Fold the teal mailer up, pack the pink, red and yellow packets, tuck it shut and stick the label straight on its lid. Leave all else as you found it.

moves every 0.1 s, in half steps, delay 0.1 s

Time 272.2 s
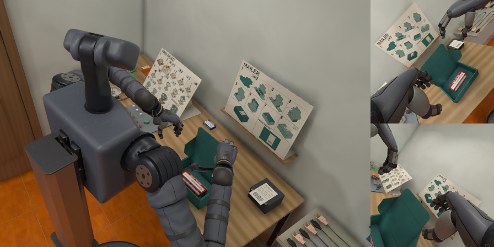C542 R551720467508581558512441580058t515511624i521583625m504583626r488583622l473585609e535714340 L498719486500600500410500457053t515487624i521420625m504419625r487419622l473417610e424680537

B498500568
B498500572
B498500576
B498500579
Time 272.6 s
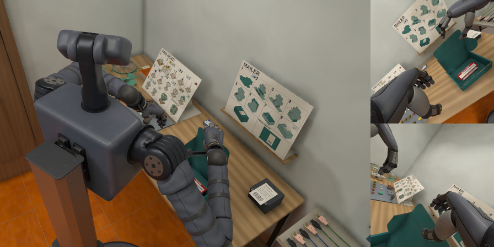C542 R538720486497581558497441581058t515511624i521583625m504583626r488583622l473585609e547714361 L481719495500600500420500441053t515487624i521420625m504419625r487419622l473417610e397680529

B498500581
L497498500 B498500583
B498500584
R497500500502500499500 B498500584
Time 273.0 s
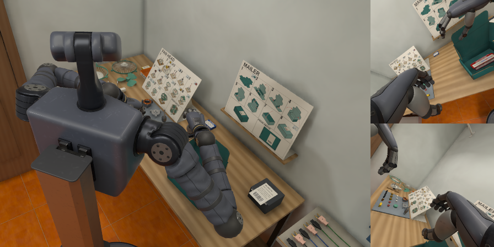C542 R515720506483581556477441578058t515511624i521583625m504583626r488583622l473585609e555714387 L458719501500600500437500423053t515487624i521420625m504419625r487419622l473417610e367680513

L500500500 B498500583
R500498500 B498500582
R502498499 B498500580
B498500578
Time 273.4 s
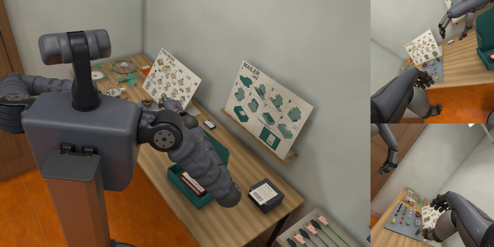C542 R488720521470581550458441569058t515511624i521583625m504583626r488583622l473585609e556714415 L434719501500600500458500409053t515487624i521420625m504419625r487419622l473417610e343680491

B498500575
B498500571
B498500566
L502500499 B498500560
